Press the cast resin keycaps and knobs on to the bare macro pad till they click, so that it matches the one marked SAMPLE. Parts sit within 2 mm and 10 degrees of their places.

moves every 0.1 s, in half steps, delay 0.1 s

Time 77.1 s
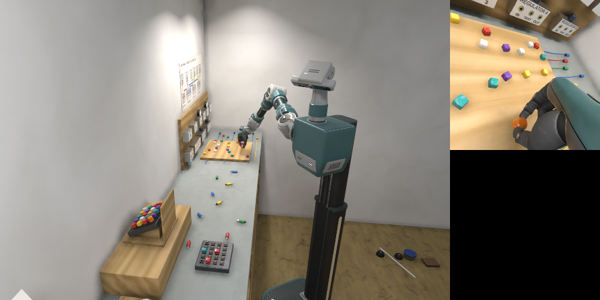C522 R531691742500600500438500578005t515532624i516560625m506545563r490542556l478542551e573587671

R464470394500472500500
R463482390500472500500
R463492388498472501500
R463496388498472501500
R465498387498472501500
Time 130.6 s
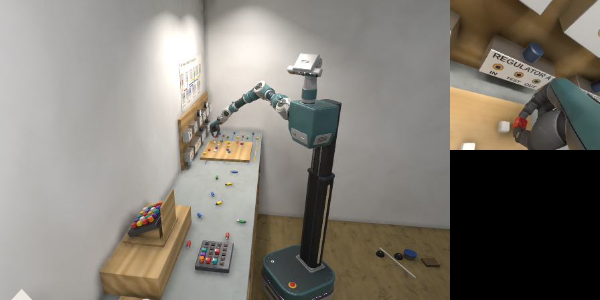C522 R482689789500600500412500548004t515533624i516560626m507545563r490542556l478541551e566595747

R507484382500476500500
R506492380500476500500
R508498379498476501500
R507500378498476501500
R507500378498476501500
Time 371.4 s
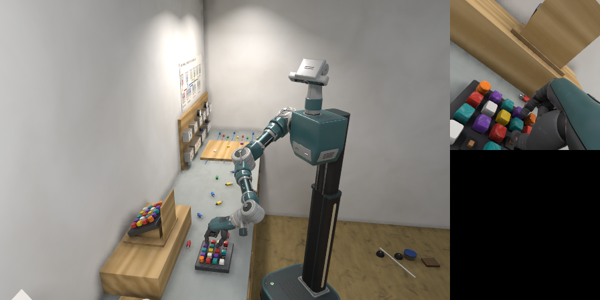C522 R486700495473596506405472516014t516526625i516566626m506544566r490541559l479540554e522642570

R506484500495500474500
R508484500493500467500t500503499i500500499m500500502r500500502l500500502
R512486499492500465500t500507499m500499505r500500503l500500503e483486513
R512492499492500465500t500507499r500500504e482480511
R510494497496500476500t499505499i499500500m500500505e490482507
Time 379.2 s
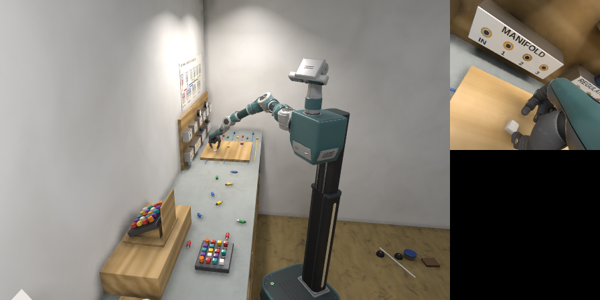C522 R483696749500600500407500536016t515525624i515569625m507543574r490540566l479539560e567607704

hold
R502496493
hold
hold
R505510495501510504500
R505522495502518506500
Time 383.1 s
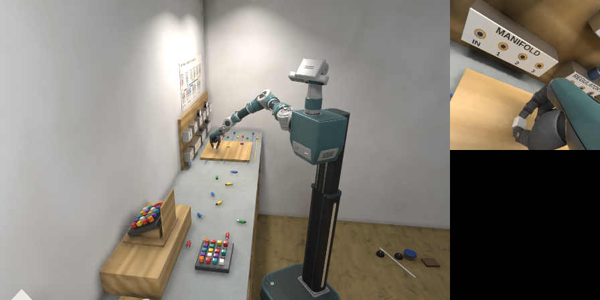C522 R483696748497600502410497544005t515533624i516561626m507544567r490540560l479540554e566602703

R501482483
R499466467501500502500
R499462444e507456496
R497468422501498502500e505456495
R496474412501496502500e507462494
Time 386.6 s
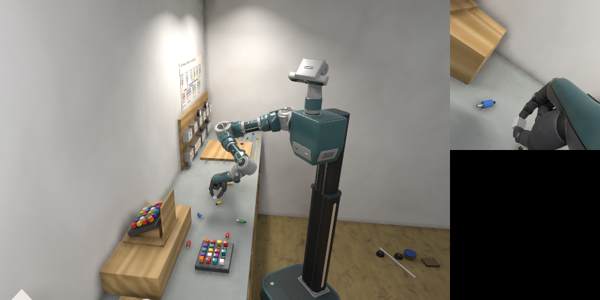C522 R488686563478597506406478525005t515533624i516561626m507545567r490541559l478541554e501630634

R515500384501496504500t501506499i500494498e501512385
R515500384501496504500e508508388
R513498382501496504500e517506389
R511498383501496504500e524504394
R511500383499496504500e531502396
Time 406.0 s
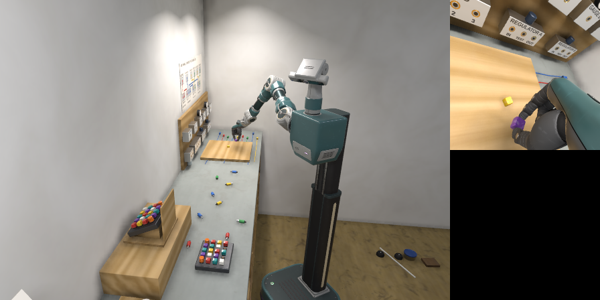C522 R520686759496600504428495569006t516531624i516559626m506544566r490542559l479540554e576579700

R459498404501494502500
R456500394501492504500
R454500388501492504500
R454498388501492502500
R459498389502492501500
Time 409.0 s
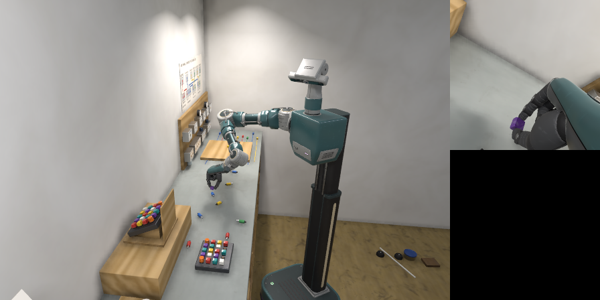C522 R483686585485599507409483538006t516530625i516558626m506544566r490542559l479540554e504618653

R512500385501492502500e474510391
R513500384501492502500e484514388
R516498386501492504500e492514388
R518498385501494504500e499512390
R520500386501494502500e507510390
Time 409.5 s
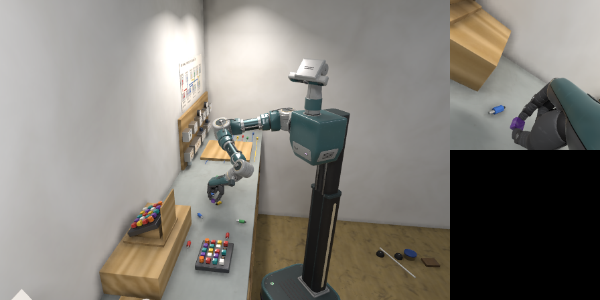C522 R486686555482598507407481531006t516530625i516558626m506544566r490542559l479540554e498622623

R520500386501492502500
R522498386501492502500
R524498385501492502500
R527502387501492502500e535506395
R527506387501492502500e542510399
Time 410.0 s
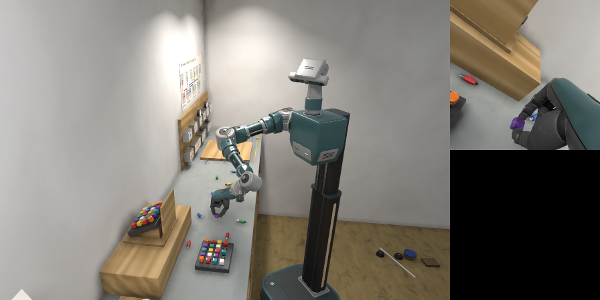C522 R491686525481598507405480525006t516530625i516558626m506544566r490542559l479540554e502625595

R527510389499492504500e553534406
R530516390499492502500e565560413
R530524405499494502500e566554425
R524532423501494502500e563540437
R515530450e547530460
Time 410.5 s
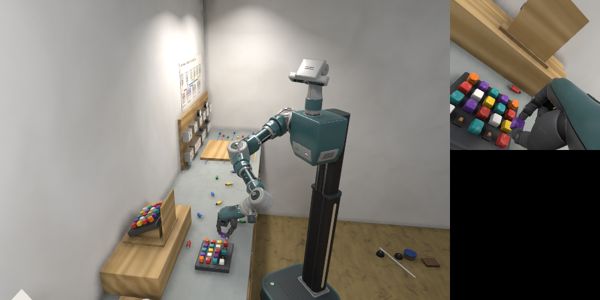C522 R497691497479598507404478519006t516530625i516558626m506544566r490542559l479540554e516634572

R508524475e530526481
R503516495499498502500
hold
R501500502
hold
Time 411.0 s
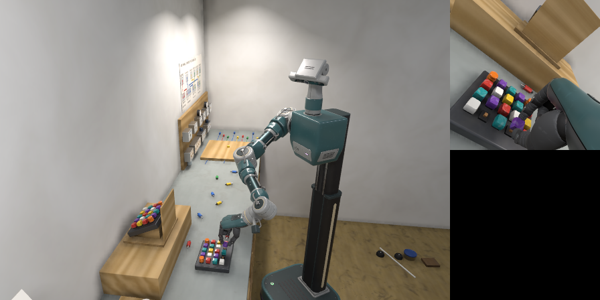C522 R499696492478597507404477517006t516530625i516558626m506544566r490542559l479540554e524639566

hold
R501508504499498504500e502514506
R502518508498494509500e504528513
R503522510500494506500e504528513
R502514506
R501510502
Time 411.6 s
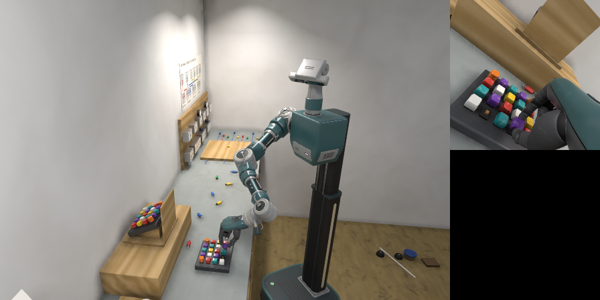C522 R498698493474596506405474514006t516530625i516558626m506544566r490542559l479540554e524643568

R502508499
hold
Rt500507498i501494498
R501500502
hold
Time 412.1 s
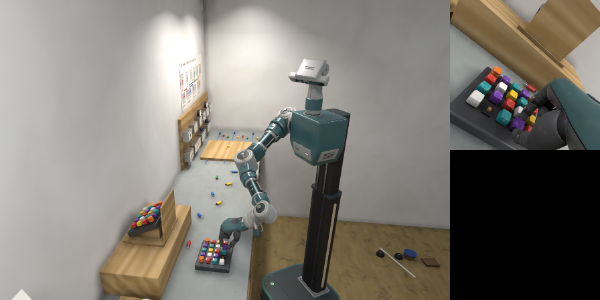C522 R498700493474596506405474514006t515530625i516558626m506544566r490542559l479540554e525644568

hold
hold
R501500502
R502502506
R502502508
hold
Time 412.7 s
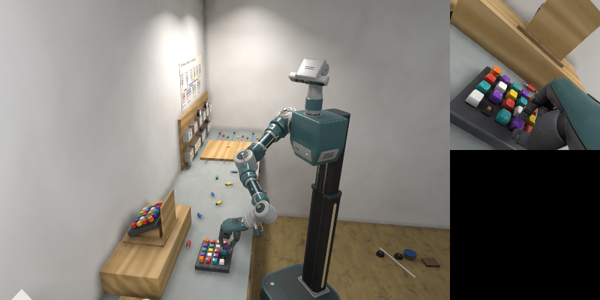C522 R498701493474596506405474514006t515530625i516558626m506544566r490542559l479540554e524644568

hold
hold
Rt500504499i500497499
Rt500499500i500499500
Ri500501500
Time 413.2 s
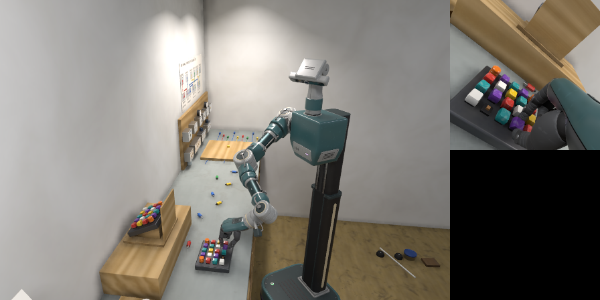C522 R499701494474596506405474514006t516530625i516558626m506544566r490542559l479540554e524644568

Rt500499500i500502500
Rt500498500i500503500
Rt500497500i500504500
Rt500496500i499510500m500500502r500500502l500500502
Rt500498500i498511500m500500505r500499505
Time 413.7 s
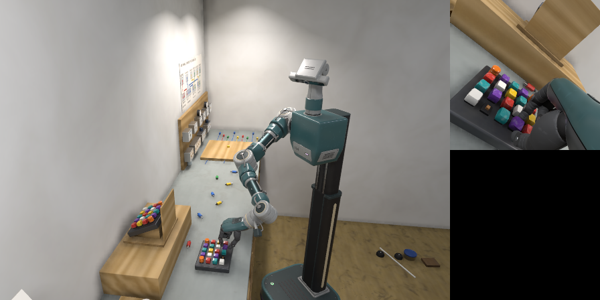C522 R499701494474596506405474514010t516526625i517559625m506544566r490542559l479540554e524644568

Rt499501500i497511501m500500505
Rt499503500i497511501m500500505r500499504l500500502
Ri497510501r500500502
R497500503501500502500t500502500i498510502r500500502l500500502
Ri498511502m500500501
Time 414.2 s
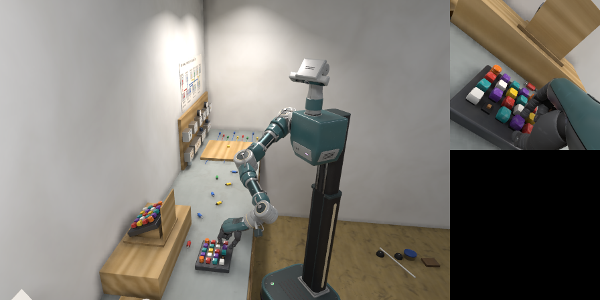C522 R499701494474596506404474514011t515527625i515563624m506544573r490540565l478540557e524644568

Rm500500501
Ri498511502l501500501
Ri498512502
Rl501499501
hold
R495498504i497513503
R499496502
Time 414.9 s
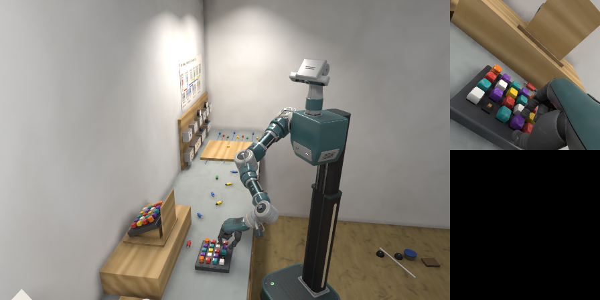C522 R499701494474596506405473513011t515528625i515564624m506544574r490540566l479539559e524644568

R499492502499502498500i497514502
R497486503497502490500
R497482503495502483500i498512501
R502482501494500472500i500499500
R512484499493500467500i501491499
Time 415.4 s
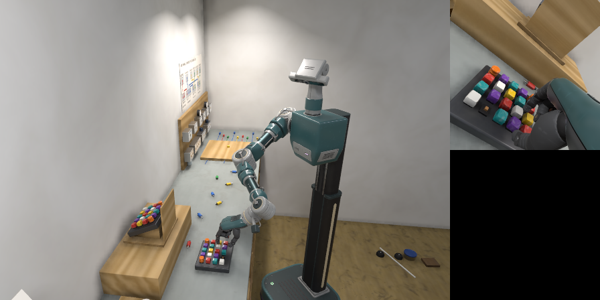C522 R499698494483598504403482515017t515528625i513577627m507544574r490540566l479539559e523643570

R513488496492502465500i501490499e483486513
R515492496493502469500i501493499e485480506
R510494497497500482500e490484503
R506498498498500494500e496494501
hold
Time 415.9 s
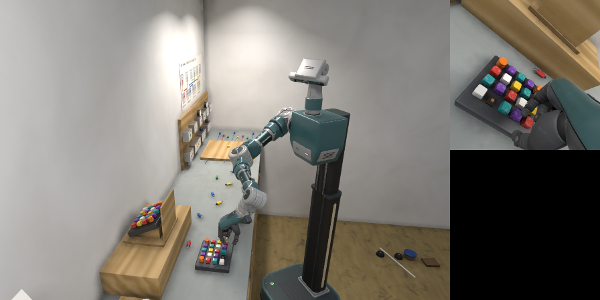C522 R503696493507600499402507516012t515528625i515566626m507544574r490540566l479539559e519640572

R502500501
hold
hold
R502500501
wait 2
R503504497
R505508495
R505510495
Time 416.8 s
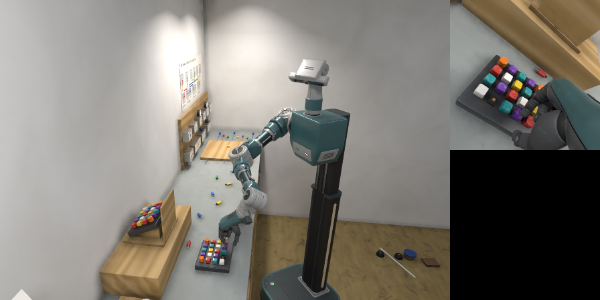C522 R503697492507600499402507516012t515528625i515566626m507544574r490540566l479539559e519640572

R502508499
R501506502
R501504502
R501494502i500501500
R502482501
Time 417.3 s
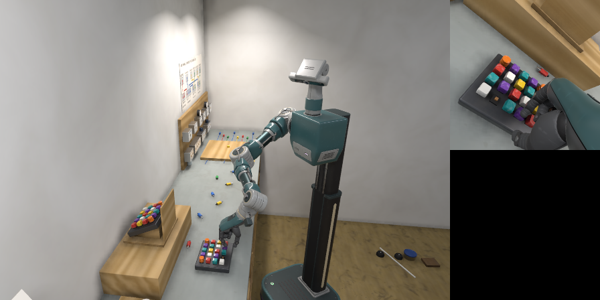C522 R503698492507600499402507516011t515528625i515565625m507544574r490540566l479539559e520641571

hold
R502492501
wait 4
R502498499
hold
R502498499
hold
hold
R502490501t500497500i500503500e497488497
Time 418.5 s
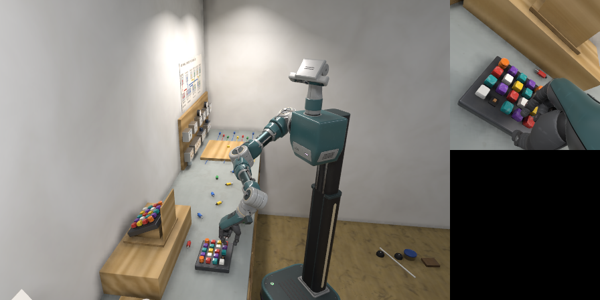C522 R503696491507600499402507516012t515528625i515566626m506544574r490540566l479539559e520640571

R502478506e489478499
R497468526500504500500e474472518
R494466552500508500500e463478537
R490470582500512500500e451476561
R490478605502514499500e447480579
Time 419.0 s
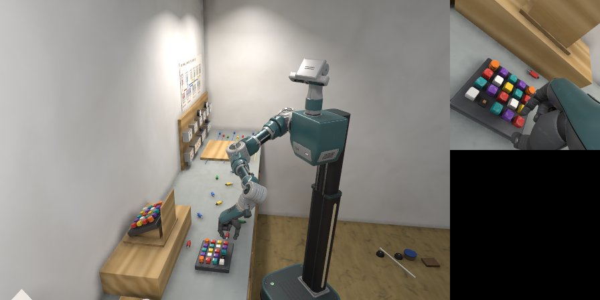C522 R502690496506600498402507519016t515525625i515569626m506544574r490540566l479539559e515635575

R488486615502516499500e453488586
R489490617502516499500e456476589
R490494615502516499500e458452587
R490498615502516499500e461436585
R490500615502516499500e470436585
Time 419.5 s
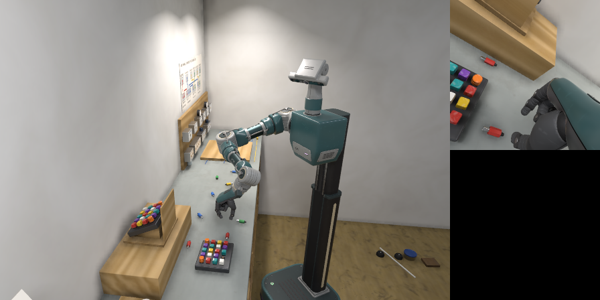C522 R499686525506600498406506532016t515525625i515569626m506544574r490540566l479539559e502628598

R493500616502516499500e479452589
R493500616502516499500e489476594
R495500616502516499500e497492601
R494500614502516501500e504498603
R496500613502514501500e510492603
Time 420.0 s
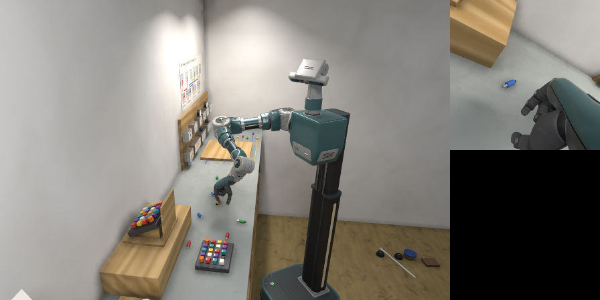C522 R497686555505600497411506545016t515525625i515569626m506544574r490540566l479539559e497618622

R496500613502514499500
R496500613502516499500
R499500615502516499500
R499500615502516501500e542488605
R500498612502516501500e549486603
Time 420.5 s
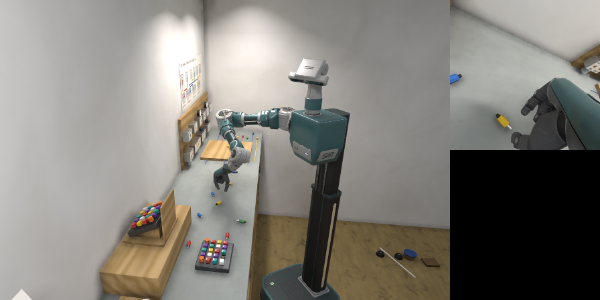C522 R495687586505600498418505557016t515525625i515569626m506544574r490540566l479539559e503617650

R499498610502516499500e558482604
R500498612502516499500
R501498614502516501500
R502500613502514501500
R502500612501514502500
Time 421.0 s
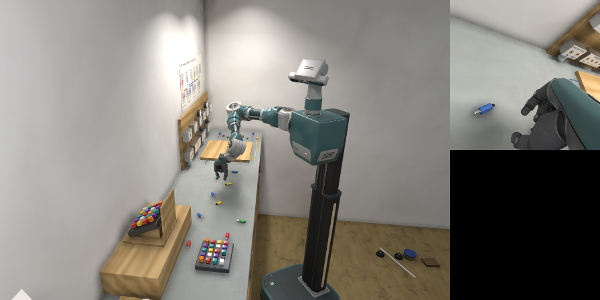C522 R495686616504600498427504569016t515525625i515569626m506544574r490540566l479539559e519613677

R502498612500516500500
R504498613502516499500
R504498613502516501500
R504500613501516502500
R504500613501516502500
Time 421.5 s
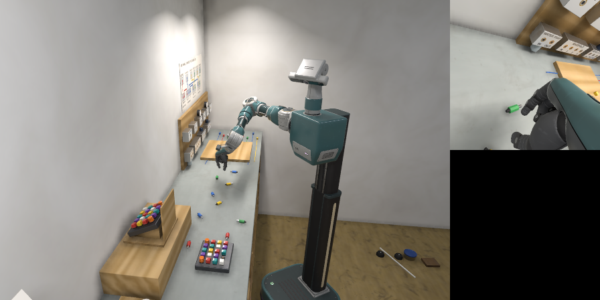C522 R495686646503600498437503578016t515525625i515569626m506544574r490540566l479539559e545610696

R506498612502516501500
R508498612502516501500
R509498614502516499500e582492519
R509500614500514500500
R508500612501514502500
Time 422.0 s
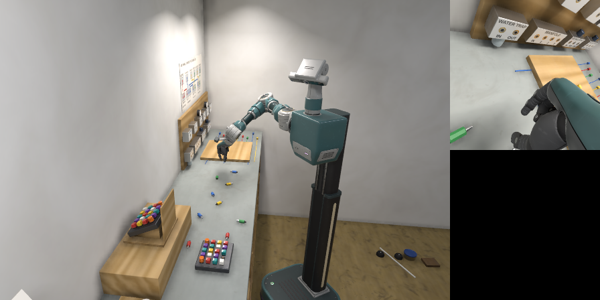C522 R496686676503600499449503586016t515525625i515569626m506544574r490540566l479539559e568607704

R508500612502516501500
R508498612502516501500
R510498611502516501500e535500501
R513498613502516501500
R513498613501516502500
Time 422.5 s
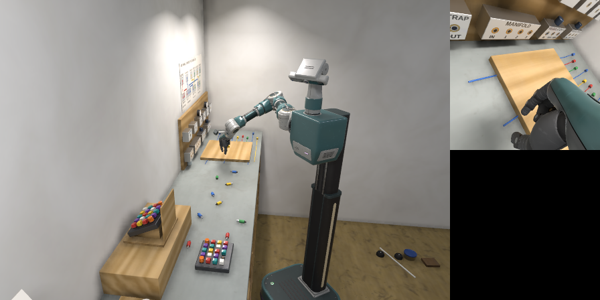C522 R499686706502600499461502592016t515525625i515569626m506544574r490540566l479539559e582604705

R510498611501516502500
R512500611502516499500e500502500
R512500611502514499500e496510501
R512502611502514501500
R514504610502516501500
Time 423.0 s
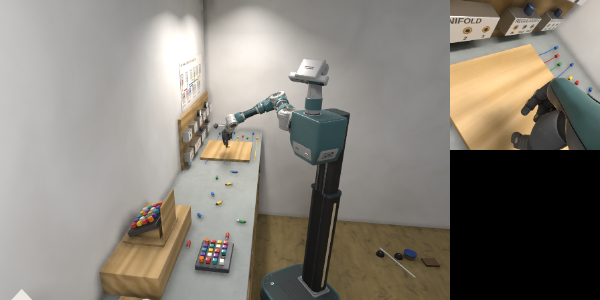C522 R502687736501600499474502597016t515525625i515569626m506544574r490540566l479539559e585605705

R516514610502516499500
R515520606502516501500
R512528588502514501500
R510532568502510501500e449526497
R504528538502506499500
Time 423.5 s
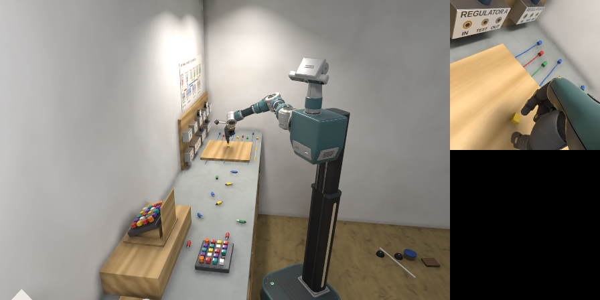C522 R506691765500600499488501599016t515525625i515569626m506544574r490540566l479539559e577607705

R502520516502504499500
R501508502
hold
hold
hold
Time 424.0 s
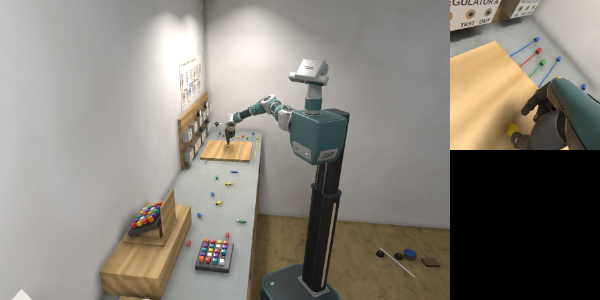C522 R506696771500600500491500600016t515525625i515569626m506544574r490540566l479539559e572610704

hold
R500498492
hold
R502498493
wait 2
R505514495504498501500
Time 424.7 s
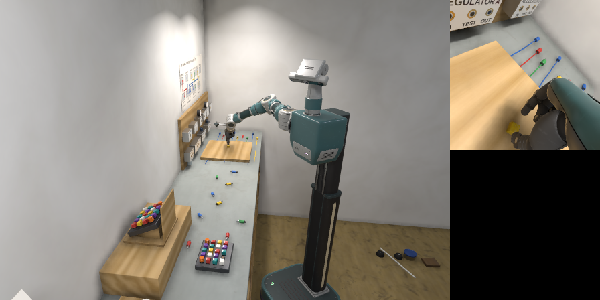C522 R506696770500600500491500600016t515525625i515569626m506544574r490540566l479539559e572610704

R506528492507494502500
R504530493
R503522495
R501514498502500499500
R501508498
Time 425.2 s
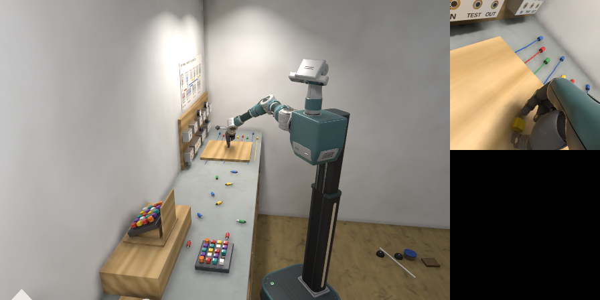C522 R507702769499600503488497599016t515525625i515569626m506544574r490540566l479539559e571610704

R501504496
hold
hold
hold
R501500498t501499500
R501496498
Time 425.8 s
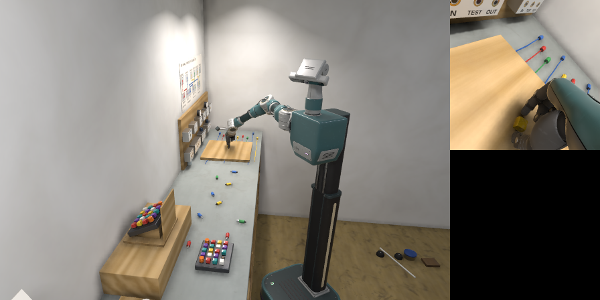C522 R507703769500600503489497599015t515526625i515569626m506544574r490540566l479539559e570610704

R501494496t501499500
hold
hold
hold
hold
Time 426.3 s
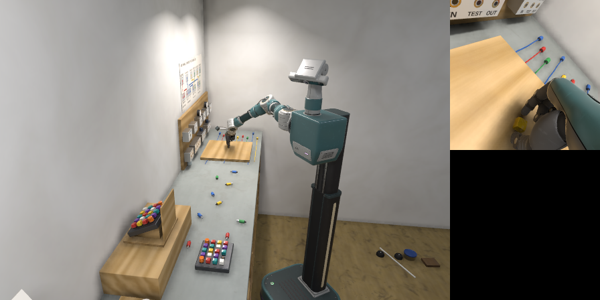C522 R507702769500600504489496599016t516525624i515569626m506544574r490540566l479539559e570610704

hold
Rt500505500i500494500
hold
Rt499505500i500494500
Rt499505500i500494500
Ri501494500
Rt500505500i501493500
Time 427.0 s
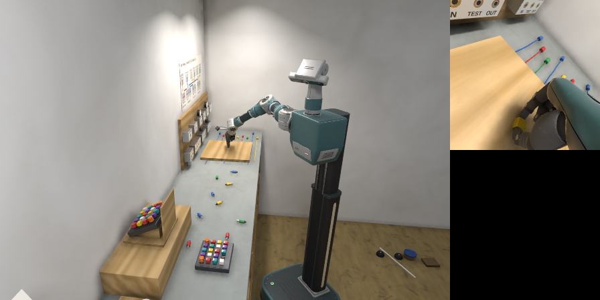C522 R507702769500600504489496599007t515530625i515562626m506544574r490540566l479539559e570610704

R501496498t501504499i501495498
R501490498t501506498i501493497m500500497r500500497l500500498
R501478496i501494497
R503466495m500500497r500500497l501500497
R503468497m500500497r500500497
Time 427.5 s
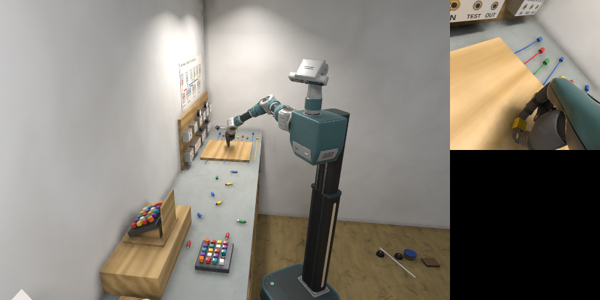C522 R507700770500600504489496599006t515531625i516559625m507544572r490540564l479539558e572610704

R501482498m500500497l501501498
hold
Rm500500497r500501498l500501498
hold
R499490488500498500500
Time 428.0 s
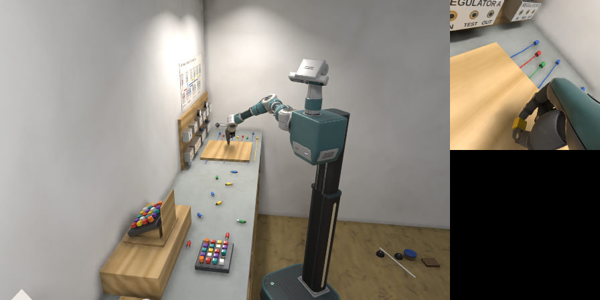C522 R507696770500600504489496599006t515531624i516559625m507544568r490540561l479540555e574609704

R496474478500496500500
R492464455501492502500
R481460424502490501500
R475466401502486501500e529490500
R471474390502486501500e521498500
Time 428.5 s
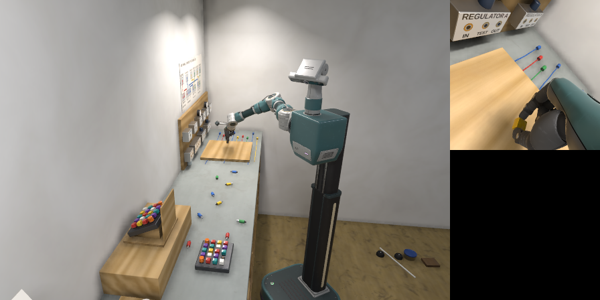C522 R505690761499600504484495599006t515531624i516560625m507544566r490541560l479541554e580606705

R470486386501486502500
R472494385502484501500
R476498384502484501500
R478498384501484502500
R480498383501484502500
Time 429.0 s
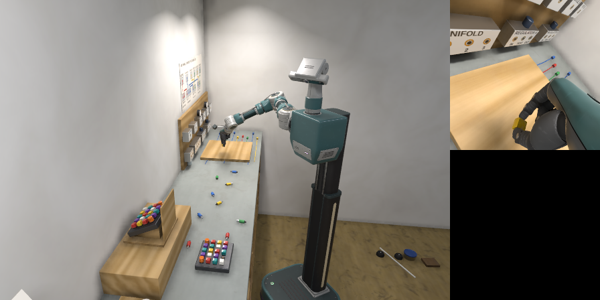C522 R497686732497600507471492595006t515531624i516559625m507544566r490541560l479541554e583605705

R482500383502486501500e475508501
R482500383502486501500
R484500384501486502500
R488500383500484500500
R488500383502484499500
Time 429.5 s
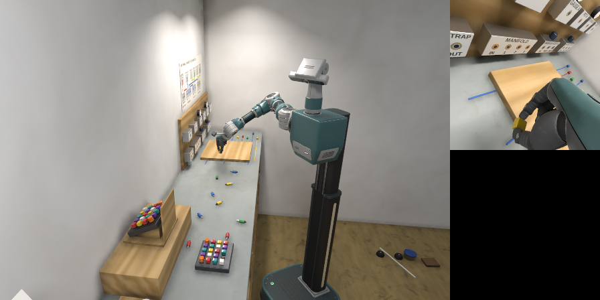C522 R492686702494599508458490590006t515531624i516559625m507544566r490541560l479541554e575606705

R490498382502484501500t501506498i500495499r500501499
R491498384502486501500
R495500383502486501500
R495500383502484501500
R496500383502484501500
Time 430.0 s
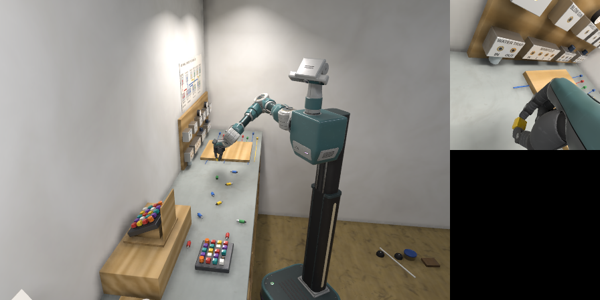C522 R489686672492599510447487584005t515532624i515560626m507544566r490542559l479541554e558607701

R496498383501486502500
R498498382501486502500
R501500384502486501500
R503500383502484501500e407518433
R505500384502484501500e411516425
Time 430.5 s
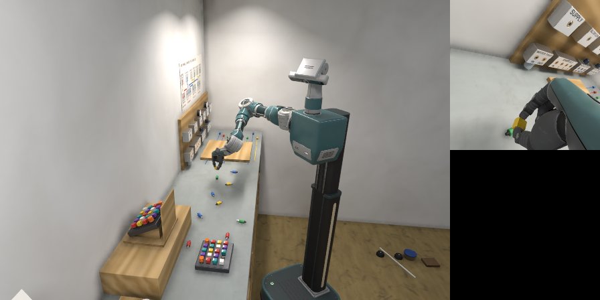C522 R487686641489599510436485575005t515532624i515560626m507544566r490542559l479541554e533612690

R505498384502484501500e415512420
R505498384502486501500
R505498384502486501500
R509500383502484501500
R509500383501484502500e446516397
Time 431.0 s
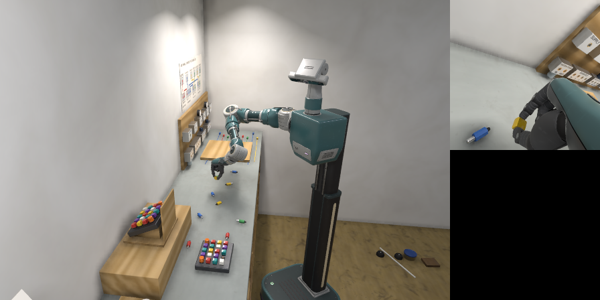C522 R488686611486598511426482565005t515532624i515560626m507544566r490542559l479541554e511617666

R509500383501486502500e454512393
R509498383502486501500e460500385
R512498385502484501500e465478381
R512498385502484501500e475474378
R514498386502484501500e488496389
